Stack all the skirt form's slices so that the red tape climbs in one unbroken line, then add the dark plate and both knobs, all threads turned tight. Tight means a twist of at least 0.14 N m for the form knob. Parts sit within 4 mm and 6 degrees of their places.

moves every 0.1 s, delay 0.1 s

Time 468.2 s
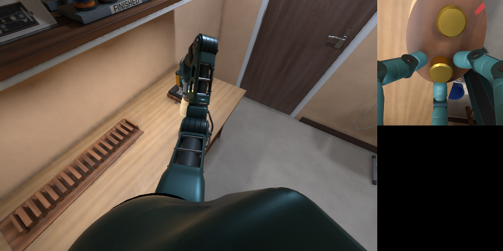C554 R500616383500600500560500420036t500474652i523513652m477513652e503600319 E464554

R509499506
R495499509
R481499512
R474500512
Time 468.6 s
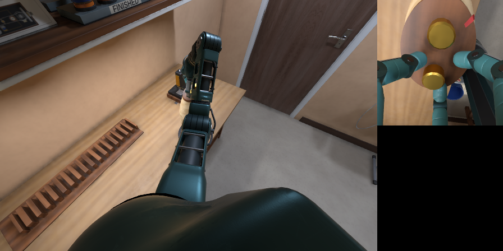C554 R502615386500600500560500420039t500474652i523513652m473515653e504598320 E464554

R480501502m506497498
R493501489m504498499
R502500475m501499500
R505500468
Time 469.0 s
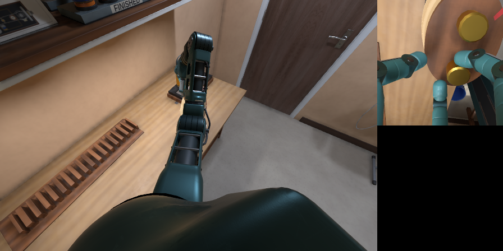C554 R497615385500600501560501420038t500474652i526515653m478513652e501598319 E464554

R506500476i494497498
R509499493
R517500510i498499500
R524502519
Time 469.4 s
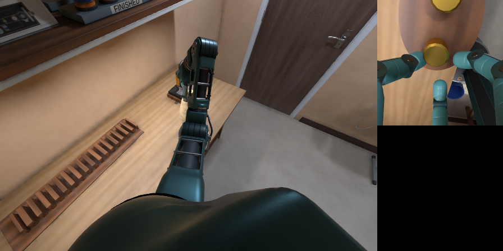C554 R500615379500600500560501420036t500473653i522513652m478513652e503604318 E464554

R522502519
R510500513t500504499
R489499510i501500500
R472498510
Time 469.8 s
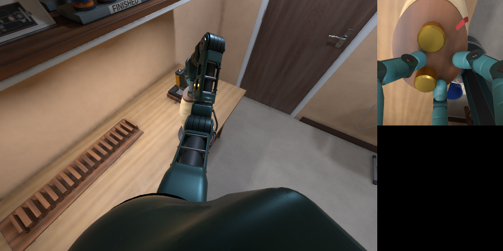C554 R505616385499600500560500420036t500474652i522513653m477513653e505598319 E464554

R469499509
R478501505
R493502490
R503501475
